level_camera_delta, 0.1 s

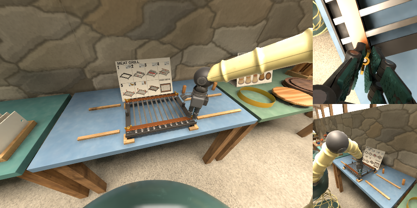R 205 434 414, 0 100 0, 35 0 94, 11. Base. Head 0 41. Camera 522, 0 65 76, 100 0 0

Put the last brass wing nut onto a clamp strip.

R499501500500500500489 B500500500 E499500
